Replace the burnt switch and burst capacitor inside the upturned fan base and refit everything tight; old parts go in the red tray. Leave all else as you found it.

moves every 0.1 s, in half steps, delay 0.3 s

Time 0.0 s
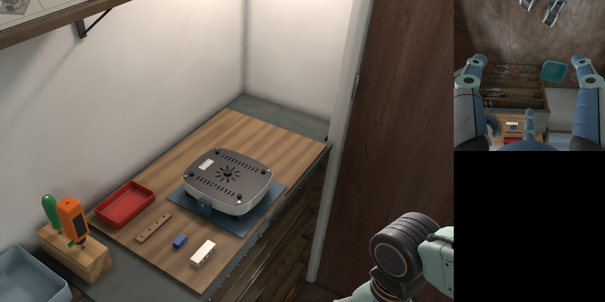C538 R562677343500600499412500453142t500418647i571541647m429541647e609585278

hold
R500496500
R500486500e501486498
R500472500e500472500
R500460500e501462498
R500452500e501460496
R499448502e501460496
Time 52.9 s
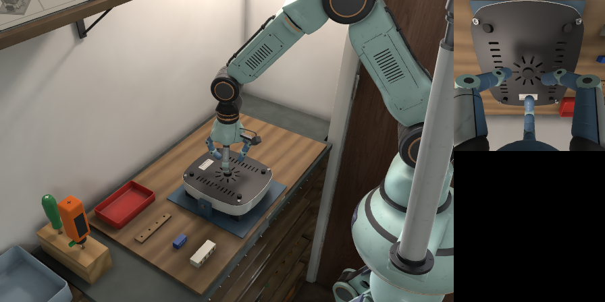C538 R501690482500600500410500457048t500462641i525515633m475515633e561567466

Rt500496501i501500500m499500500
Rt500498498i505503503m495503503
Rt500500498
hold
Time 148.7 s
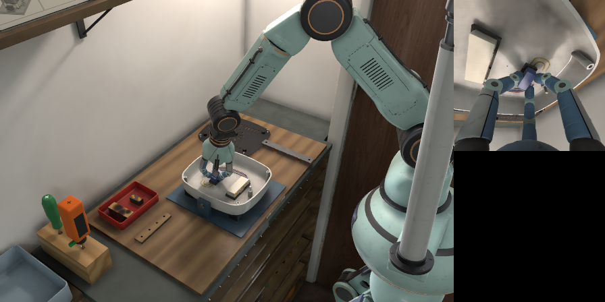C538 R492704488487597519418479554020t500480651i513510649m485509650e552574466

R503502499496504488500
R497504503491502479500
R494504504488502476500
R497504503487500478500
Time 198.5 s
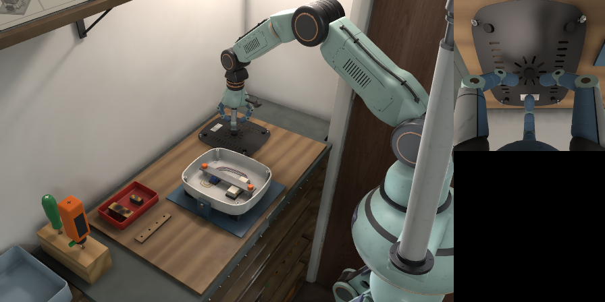C538 R507709557500600500410499457038t500473633i524513632m477513632e556597506

R500532500
R500522500
R500512500
hold
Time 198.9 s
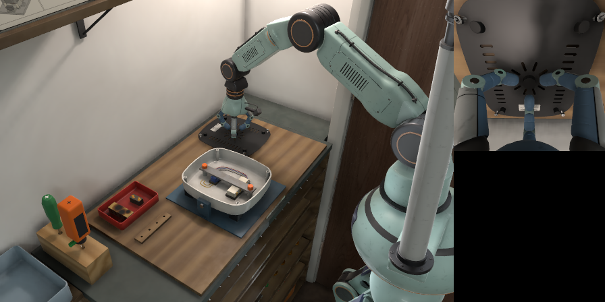C538 R507718557500600500410500456038t500473633i524513632m477513632e554602507

hold
hold
Rt500513499i490495500m510494500
hold
Rt500511500i490494500m510494500
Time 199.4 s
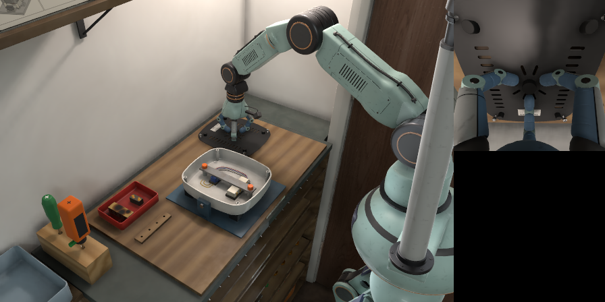C538 R507719557500600501410500456038t500473633i524513632m477513632e554603508

Rt500502497i493496495m507496495
Rt500511490i483490484m518490483
Rt500518484i475486474m525485473
Rt500515489i480489482m521488481
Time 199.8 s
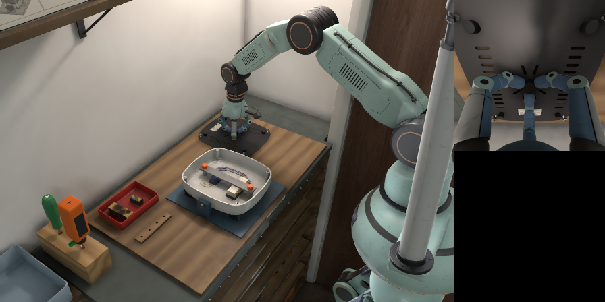C538 R507719557500600501410500456019t500483633i515509633m484509633e554603508

Rt500514489m520488482
hold
hold
hold
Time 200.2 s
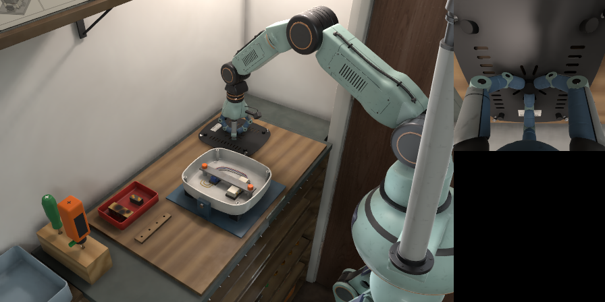C538 R507719557500600501410500456018t500483631i515508632m485509632e554603508

R500492500
R500486500
R500482500
R500480500
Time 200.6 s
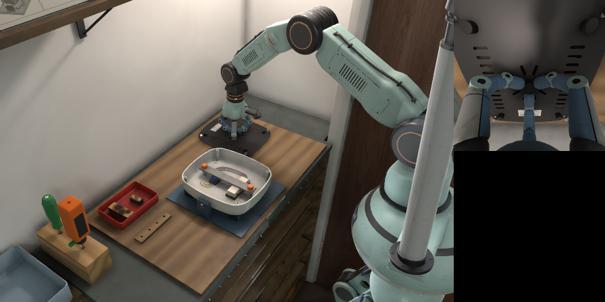C538 R507719557500600500410500456018t500483631i515508632m485508632e554603508

R500474500t500515489i479488481m521487480
R500472500t500517487i476487477m524486477
R503480499t500520484i474486473m526485473
R502490501t500521483i473485471m527484471
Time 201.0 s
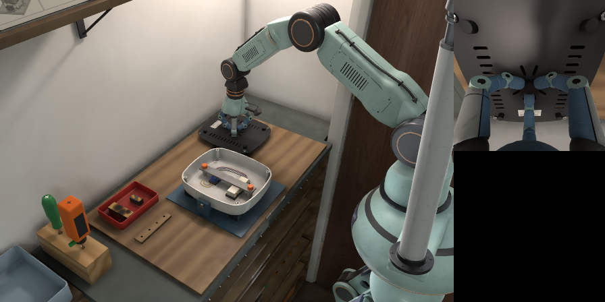C538 R507714557500600501410500456018t500483631i515508632m485508632e555600506

R500496500
Rt500520483
hold
hold
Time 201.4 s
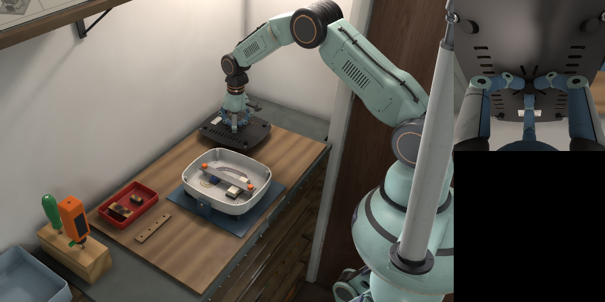C538 R507712557500600500410500456018t500483631i515508631m485509632e556598506

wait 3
R500474500
R500446500
R500430496
R500426489
R496438471
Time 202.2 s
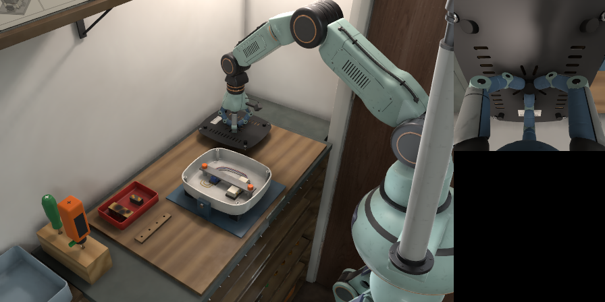C538 R507708557500600501410500456018t500483631i515508631m485509632e557595505

R494456448
R494478427
R492492415498502499500
R492498409
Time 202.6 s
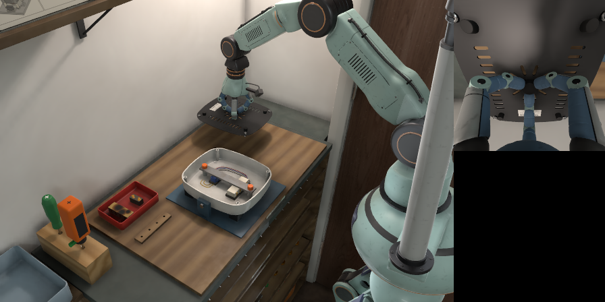C538 R507694553500600501410500456018t500483631i515508631m485509632e560586498

R493500407
R494498405
R491498406500502500500
R491498406
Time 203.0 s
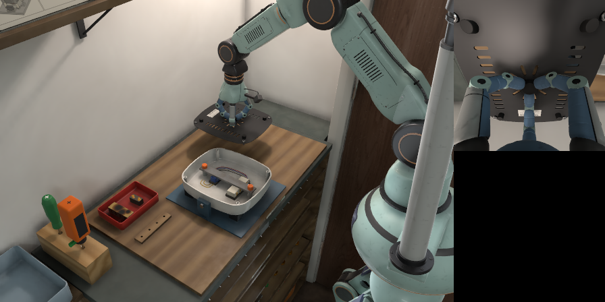C538 R505693534500600500410500457018t500483631i515508631m485509632e560578489

R491500406
R493500407
R492498405
R492498405
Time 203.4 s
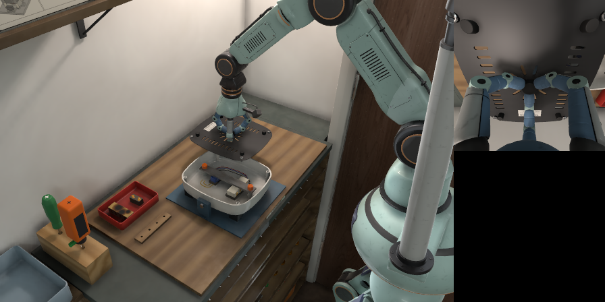C538 R503693514500600501409501458018t500483631i515508631m485509632e560573479

R492500409
R495504425498502499500
R496510445
R498520467m527483470
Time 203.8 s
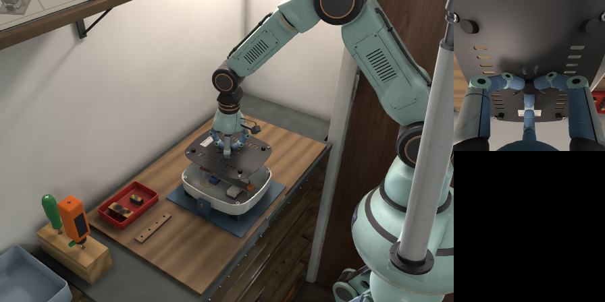C538 R502693496500600501409501458018t500483631i515508631m485509632e560570472

R499528485
R500520496
R498510499499500502500
hold
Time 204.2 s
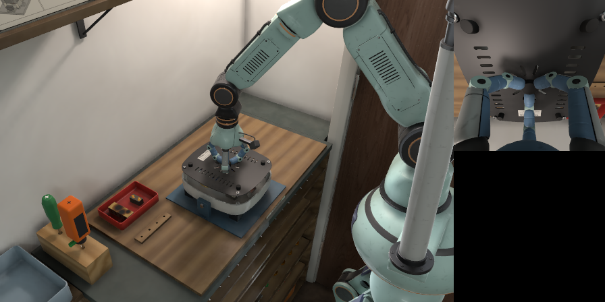C538 R501696483501600501409501459018t500483631i515508631m485509632e557570467

hold
hold
hold
hold
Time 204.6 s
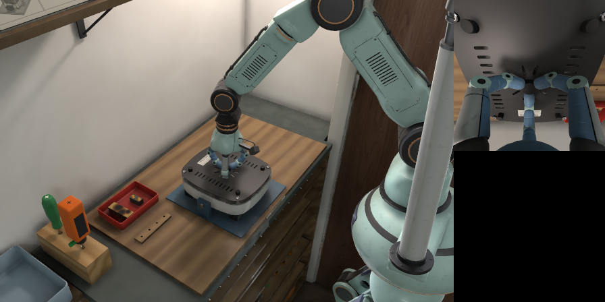C538 R501698483500600501409500459018t500483631i515508631m485509632e557571467

hold
hold
R501502498
R503504499500498500500
R503508499
R500508500
R500506500
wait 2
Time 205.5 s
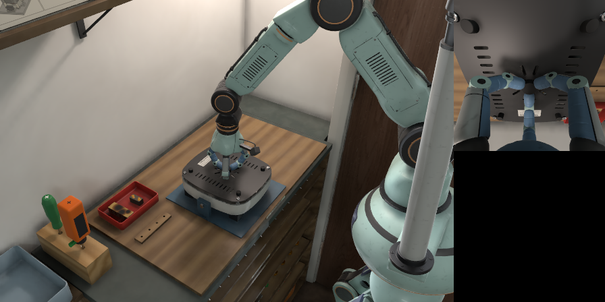C538 R501699483500600501409500458018t500483631i515508631m485508632e556571468

hold
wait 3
R500502500
R500506500
R500510500
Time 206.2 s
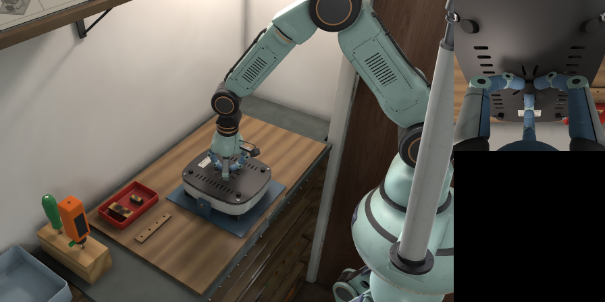C538 R501700483500600501409500458018t500483631i515508631m485508632e556572468

R500510500
Rt500520484m526482470
hold
hold
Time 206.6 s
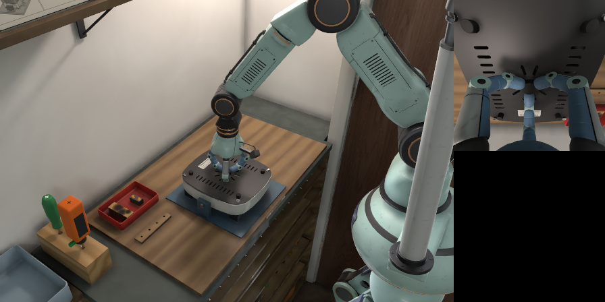C538 R501702483500600501409500458018t500483631i515508631m485509632e555573468

Rt500511493i484491488m516489487
R500500500t500500499i499500500m501500500
Rt500498500i502501500m499501500
Rt500496500i504502500m497502500
Rt500491501i508505500m493505500
R500496500t500491501m492505500
R500470500t500495501i505503501m495503501
R500442500i502501501
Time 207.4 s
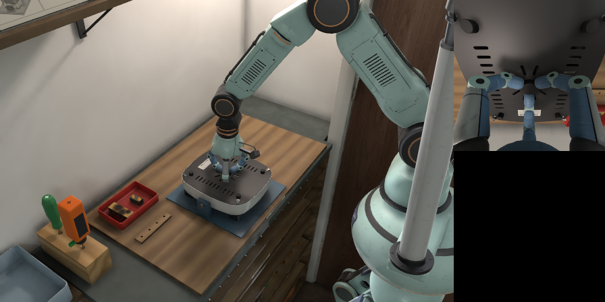C538 R501702483500600501409500458022t500481631i517509632m483509632e555572468

R500434500
R500442500
R500464500
R498484499
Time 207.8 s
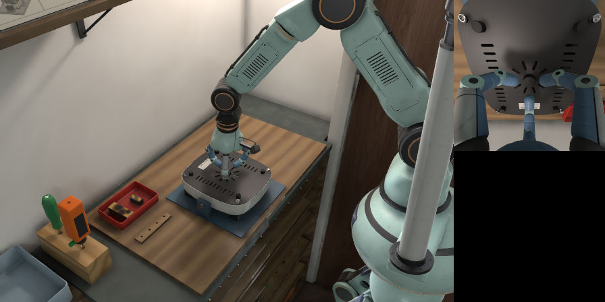C538 R501693483500600501409500458038t500473632i523513633m476514633e560568466

R498496499
R500498500
hold
hold
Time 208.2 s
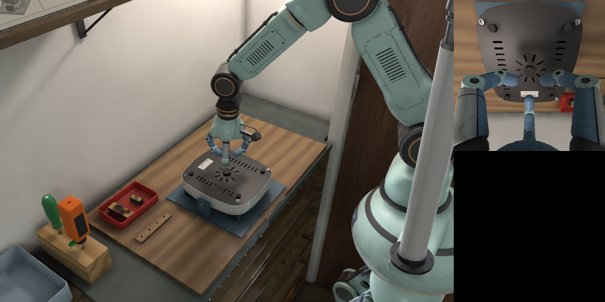C538 R501687483500600501409500458038t500473632i524513633m476514633e563566465

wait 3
B500501500
B500505500
B500511500
B501517500
B501522500
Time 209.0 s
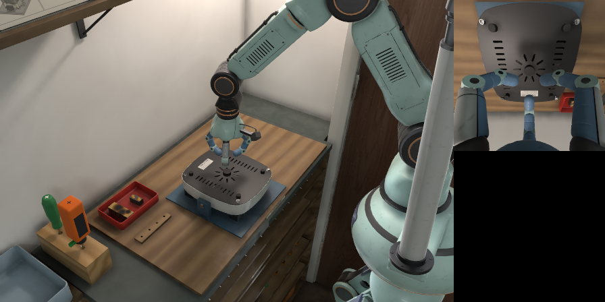C538 R501687483500600501409500458038t500473632i524513633m476514633e563566465

B501527500
B500530500
B500533500
B501535501
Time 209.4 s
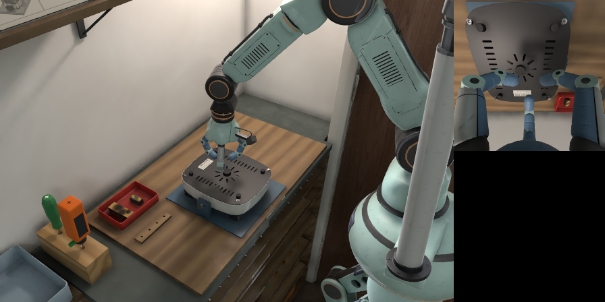C538 R496687476500600501409500458038t500473632i524513633m476514633e557566458

B501536501
B501536500
B501535500
B501533500
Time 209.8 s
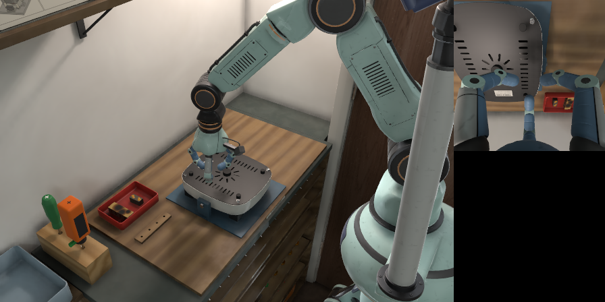C538 R489687466500600501409500458038t500473632i524513633m476514633e551566449

B501530500
B501527500
B500522500
B500517500
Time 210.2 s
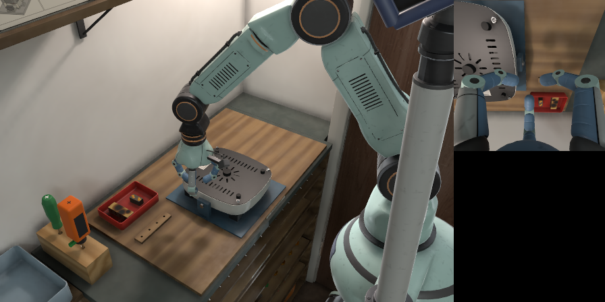C538 R480687453500600501409500458038t500473632i524513633m476514633e542566436

B500512500
hold
hold
hold
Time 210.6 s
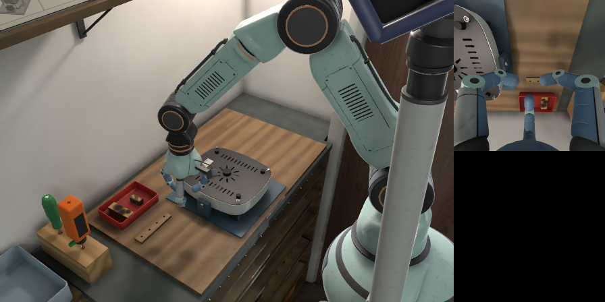C538 R473687445500600501409500458038t500473632i524513633m476514633e535566427

hold
hold
hold
hold
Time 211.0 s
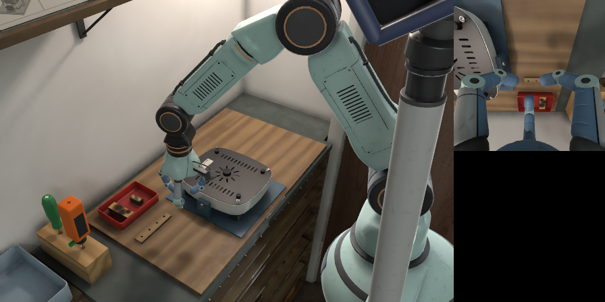C538 R473687445500600501409500458038t500473632i524513633m476514633e535566427

hold
Rt500497503i502501503m498501503
Rt500485511i513508511m487507511
Rt500470515i531518515m470517515
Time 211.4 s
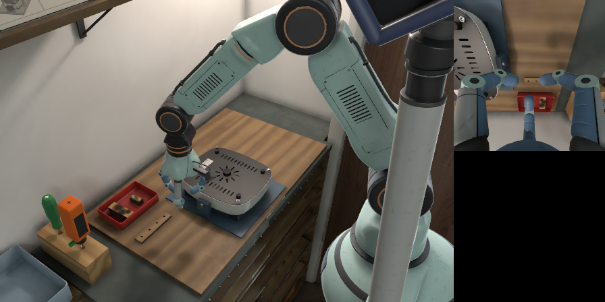C538 R473687444500600501409500458038t500473632i524513633m476514633e535566427

Rt500458511i540523510m460523510
Rt500462503
Rt500476498i518511498m481511498
Rm492505498
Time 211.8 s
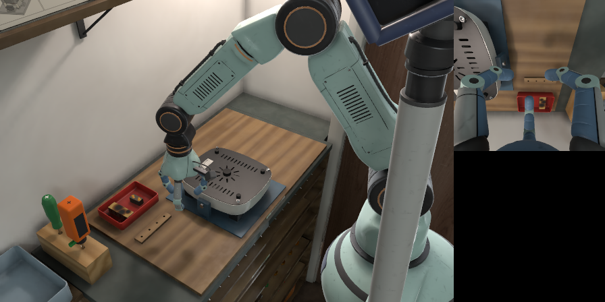C538 R473687444500600501409500458087t500450647i545526647m455526647e535566427

Ri504502499
Rt500501500i500500499m500500499
R487492495500504500500t500514500i490494500m510494500
R466478487499510502500
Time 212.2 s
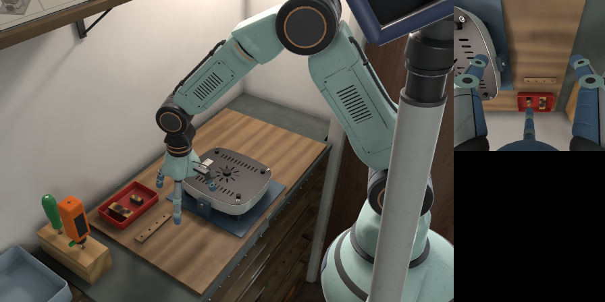C538 R473687444500600501409500458142t500419647i570541647m429541647e535566427

R443462476499518502500t500510500i491494500m509495500
R422448468499526502500t500506499i491495499m509495499
R409440463499530504500t500504500i491495500m509495500
R406438461499532504500t500504500i490495500m509495500
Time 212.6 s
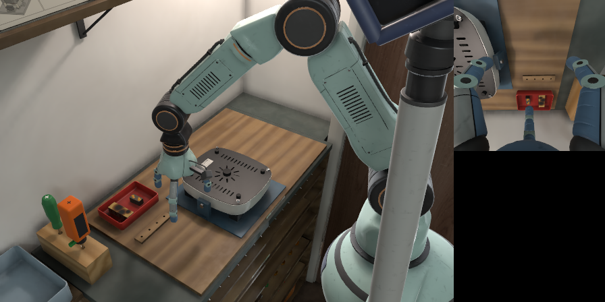C538 R468683443499600500407499462124t500431647i561535647m439535647e534566426

R406438461499532504500t500506500i491495500m509495500
R406438461499530504500t500508500i496498500m504498500
R406444459499528504500t500508500i497498500m504498500
R406458459499524504500t500497500m502499500
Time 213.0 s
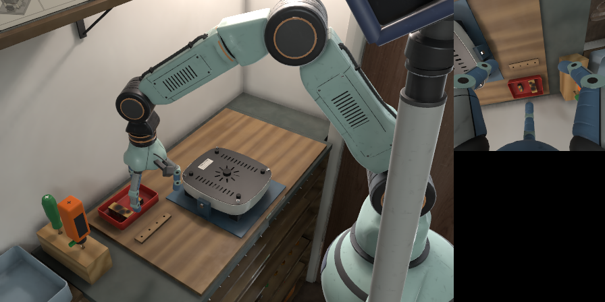C538 R449670435498600501401498484103t500437647i550529647m449529647e526571422

R408472460499516504500t500509500i481489498m518489498
R411486459499510504500t500503500i499499500m501499500
R425498467499506502500t500504500
R444504474
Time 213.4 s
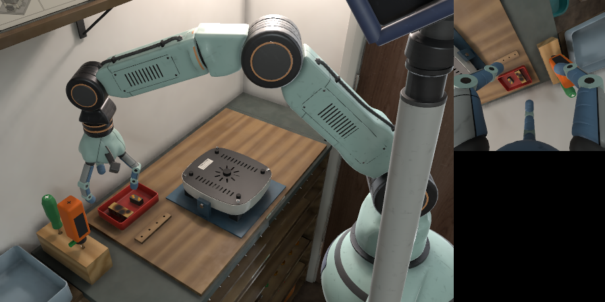C538 R429659426496600501400496504092t500442647i545526647m455526647e514583418

R465506484
R481504493
hold
R498500499
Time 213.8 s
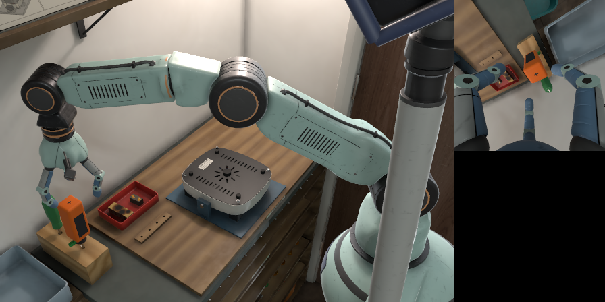C538 R414659420496600501400496508087t500447647i544525647m456525647e503599415

hold
R498500499
hold
hold
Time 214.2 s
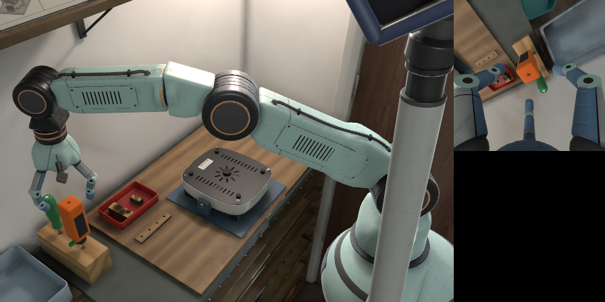C538 R413659419495600500400495507088t500447647i545526647m455526647e502601415

hold
R500524500499500497500t500505500i496498500m504498500
R499548502498500493500
R497564503499500491500t500505500i496498500m504498500
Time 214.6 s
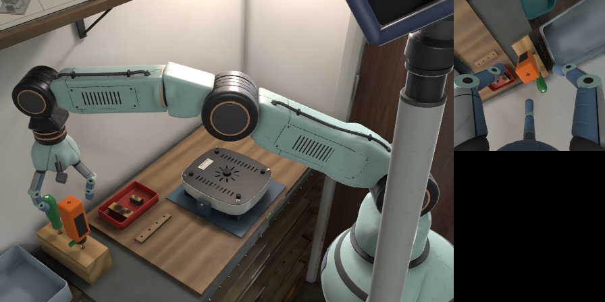C538 R412659419495600500400495507088t500447647i545526647m455526647e502601415

R497568501t500505500i496497500m504498500
R500566500t500505500i496497500m504498500
R502562501t500505500i496497500m504497500
R500558500t500505500i495498500m504497500
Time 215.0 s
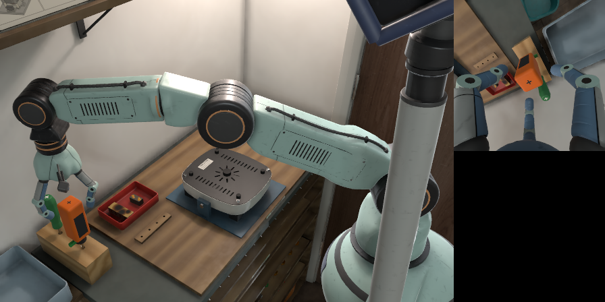C538 R412669419500600500400500507079t500453647i541524647m459524647e499608415

R498554499t500505500i495498500m505497500
R500548500t500506500i495498500m505498500
R500540500t500506500i495497500m505498500
R500522500t500506500i495497500m505497500
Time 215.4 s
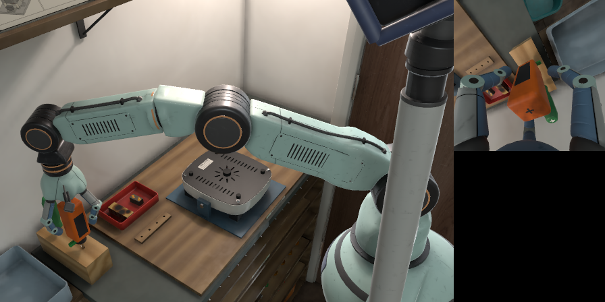C538 R412683419500600500400500507067t500459647i536521647m463521647e498610416

R500508500t500506500i495497500m505497500
Rt500506500i495497500m505497500
Rt500503500i495497500m505497500
Rt500500499i495497500m501499500
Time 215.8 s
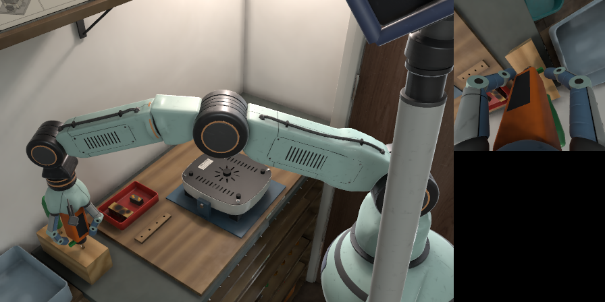C538 R412689419500600500400500507053t500467647i530518647m469518647e498612416

Ri495497499
Ri495497499
Rt500505499m506496498
Rt500511497i491495496m513493495
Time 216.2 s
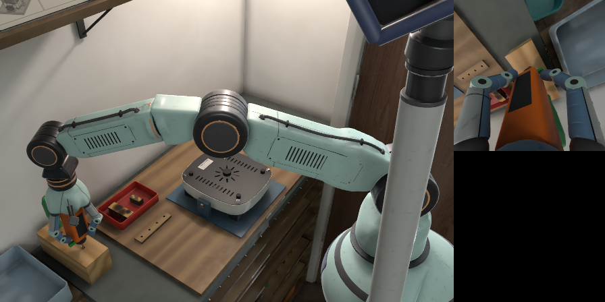C538 R412689419500600500400500507046t500469647i525515647m472517647e498612416

Rt500515495i485491492m519489492
Ri484491492
hold
Ri485491493
hold
R500496500m517488493
R500480500
R500462500
R503450499503500499500
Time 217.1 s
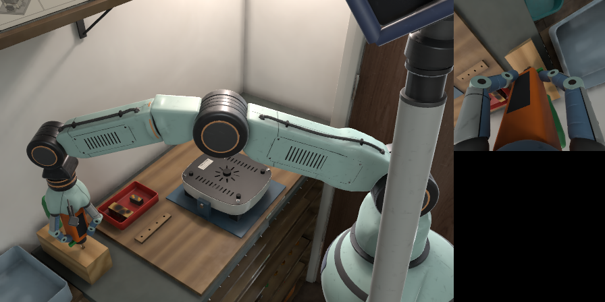C538 R412690419499600500400500507041t500471646i522513646m474516646e498612416

R503444499
R502446501
R502448501
R500454500
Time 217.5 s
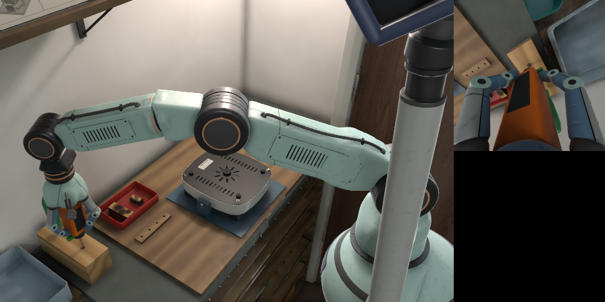C538 R412682419500600501400500507041t500471646i522513646m474516647e499609415

R500462500
R501478498
R501488498
R500494500
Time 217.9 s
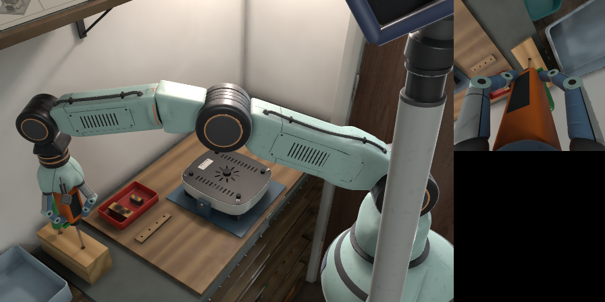C538 R412672419500600501400500507041t500471646i522513646m474516647e499608415

hold
hold
hold
hold
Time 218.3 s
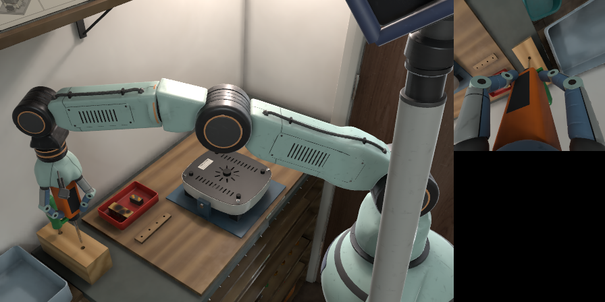C538 R412669419500600501400500507041t500471646i522513646m474516647e499608415

Ri484493493m516487492
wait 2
R521488517t500524490i473485484m529481484
R544476536t500536480i460477468m542474468
R563466554t500540475i457475461m546471460
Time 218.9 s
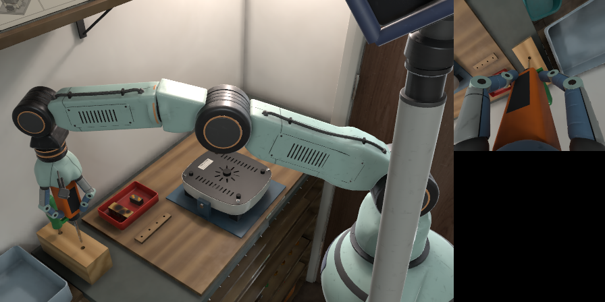C538 R412669419500600501400500507041t500471646i522513646m473516646e499608415

R570470562501500498500
R577476566506500496500
R581486568509500493500m546471459
R584496571513500490500
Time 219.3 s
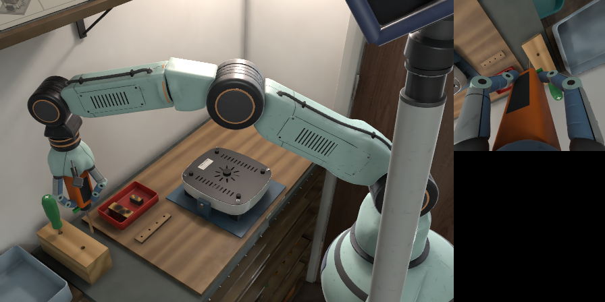C538 R422665428500600501400500507038t500472646i520512645m474516646e510589420

R584502571515500489500
R584506571515500489500
R588506573517502489500
R587506574518502488500
